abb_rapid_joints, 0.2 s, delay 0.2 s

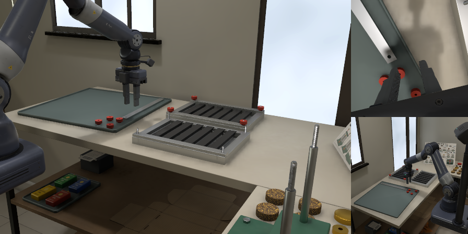R joints 15 42 78 -1 61 -8, 539 -130 83, -1 -1 -100, -11 -99 1, 35. Torso joints 511. Base. Camera -505 -889 445, 83 46 -31, 49 -87 1
MoveAbsJ [15.0,41.5,78.0,-0.7,60.8,-8.4], vmax, fine, tool0;
g_MoveTo 34.6;
Set_torso [511.2];
Set_base [0.0,0.0,0.0];

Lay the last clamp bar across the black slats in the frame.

MoveAbsJ [10.1,45.6,73.0,0.1,61.7,-14.3], vmax, fine, tool0;
